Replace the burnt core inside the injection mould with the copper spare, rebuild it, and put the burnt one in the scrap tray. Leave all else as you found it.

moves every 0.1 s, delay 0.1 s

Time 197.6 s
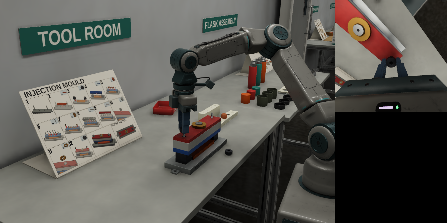C518 R511609523500600500532500405025e590542562

R505482500500541499500e512481483
R511488500500552499500e520472474
R516494501500556499500e526468468
R519500501500557499500
R519505501501558499500
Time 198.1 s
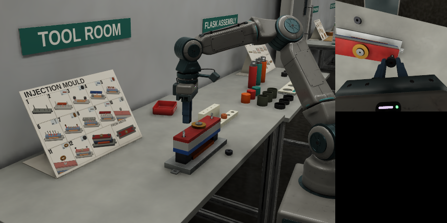C518 R515601524500600500463500407025e597532553

R519508501501558499500
R518509501500557500500
R517510501500557500500
R517511502500557499500
R516512501500557499500
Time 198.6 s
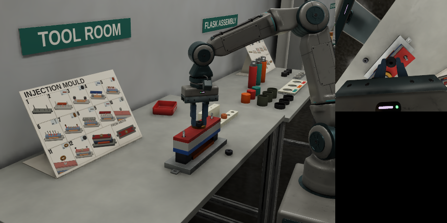C518 R524605524499600500401499485025e608520534

R516513501500558499500
R515514501500558499500
R514514501500557499500
R513515501500557499500
R512517501500557500500
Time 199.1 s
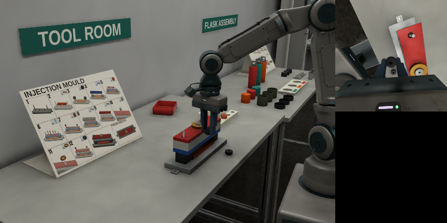C518 R533613525500600500446500584025e612516518

R510518500500558500500
R510521500500557499500e498501503
R510530501500551499500e493503512
R510539502500542499500
R508540500500525500500
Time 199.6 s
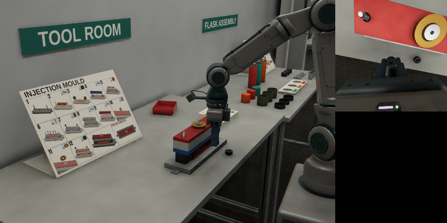C518 R538623525500600500533500594025e611516519

R504536499
R502527500
R501518500
R500508500
hold
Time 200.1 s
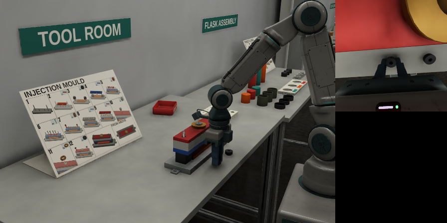C518 R540640525500600500553500585025e603520528

R500501500
hold
R500500500
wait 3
R500500500500500500540
R500500500500500500540
R500500500500501500540
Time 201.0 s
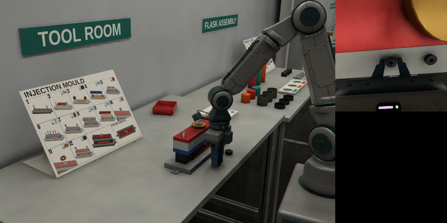C518 R540640525500600500553500585049e603520528

R500500500500501500514
hold
hold
hold
R500493500
R500484500500498500500
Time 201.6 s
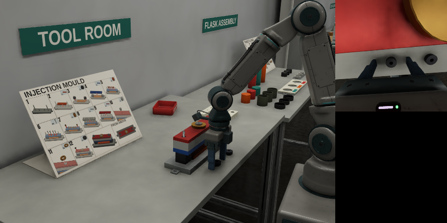C518 R540640525500600500553500585078e603520528

R500469501500486500500
R499456503500470500500
R496447506500459500500
R493445509500454500500
R488448516500453500500
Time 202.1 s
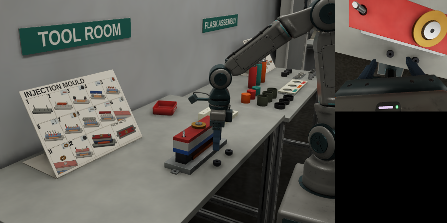C518 R539617527500600500503500600078e614515515

R483453525500453500500
R476467535500454500500
R472484540500455500500
R476508534500458500500
R484528523500462500500e483515547
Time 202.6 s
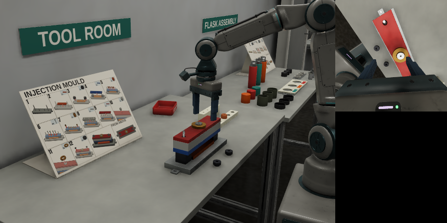C518 R527604543500600500429500571078e610519529

R492533510500475501500
R497528504500490501500
R500516500
R500507499
R500501500500500500500
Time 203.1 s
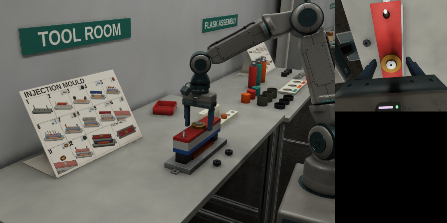C518 R525616546500600500415500553078e606522538

hold
R500500500500500500460
R500500500500500500460
R500500500500500500460
R500500500500500500490
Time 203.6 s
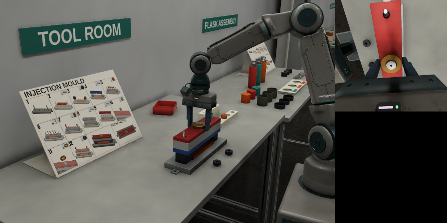C518 R525616546500600500415500553058e606522538

R500499501500500500490
R500492500500500500490
R500481500
R500472500
R500468499
R502473492
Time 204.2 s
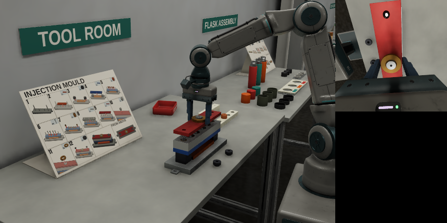C518 R526608546500600500415500553058e607521536

R504480482
R505493467
R505506456
R503514449
R500516448
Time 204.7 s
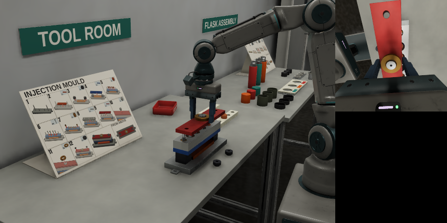C518 R527605531500600500415500553058e610518526

R496517449
R492517450e480506508
R487517451
R483518452
R478518454
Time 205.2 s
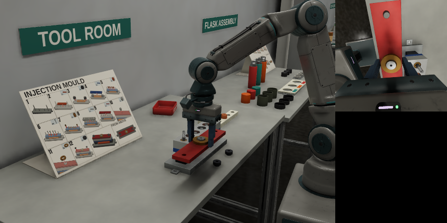C518 R523615505500600500415500553058e602520526

R474517456500500500500
R471517458
R468517460
R466520465
R467525470
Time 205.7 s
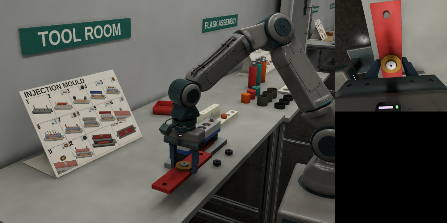C518 R508625482500600500415500553058e578530526

R475527480e464527493
R485526489
R494520497
R498515500
R500507501
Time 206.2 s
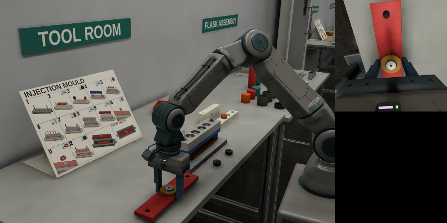C518 R499640474500600500415500553058e561542522

hold
hold
R500498500
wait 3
R500500500500500500520
hold
R501501501
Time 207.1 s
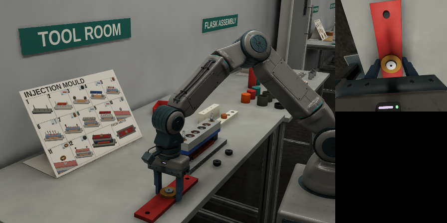C518 R499640474500600500415500553067e561542522

hold
R500499501
R500492500
R500483502
R501470509
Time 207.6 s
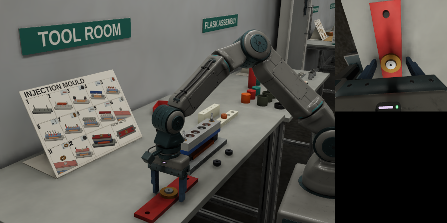C518 R499639475500600500415500553078e561542522

R501461519
R503462533
R505469544
R508478551
R510483553
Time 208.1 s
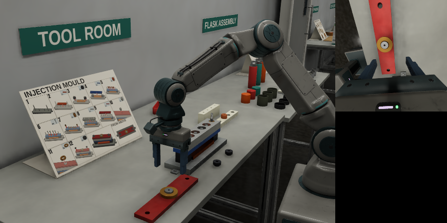C518 R500621490499600500415500553078e575533529

R513486553e528489520
R515486553
R518486553
R521486551
R523486550500500500500
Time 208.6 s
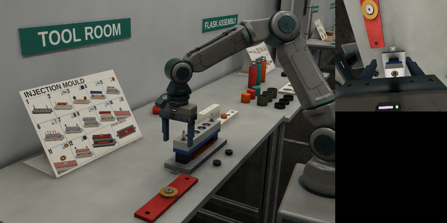C518 R508614517500600500415500553078e591526537

R525487549
R528489548
R529495544
R524509535
R517523524e508502510
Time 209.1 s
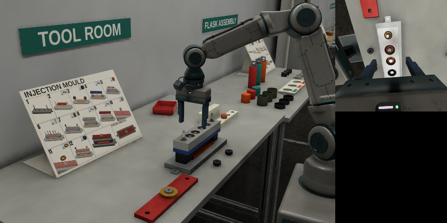C518 R522609542500600500415500553078e606522537

R509531513
R503530505
R500519499
R500507499
hold
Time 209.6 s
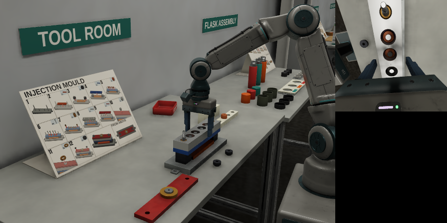C518 R526621546500600500415500553078e604524542

hold
R500500500500500500460
R500500500500500500460
R500500500500500500460
R500499500500500500490
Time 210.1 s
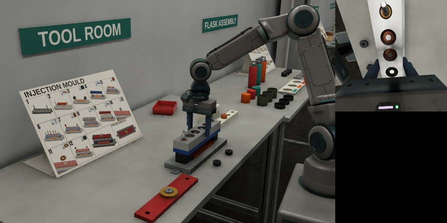C518 R526622546500600500415500553058e604524542

R500497500500500500490
R500488500500500500490
R500476500
R500469500
R500465500
R500466500
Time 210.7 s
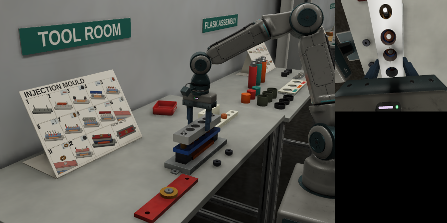C518 R526614546500600500415500553058e607522539

R502466501
R509469506
R519473512
R532487520
R540501527500500500500
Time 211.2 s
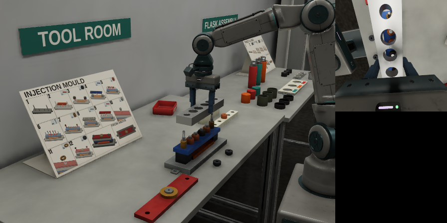C518 R529599549500600500415500553058e613518530

R542510532
R541513534
R539514536
R538514538
R536514539
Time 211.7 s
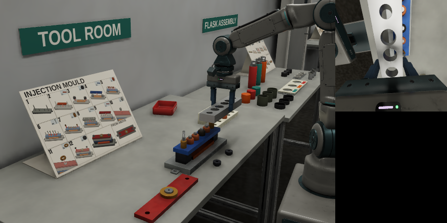C518 R550604565500600500415500552058e619516520

R534515540e510503519
R532516541e512505527
R530518542
R526521542
R522527539
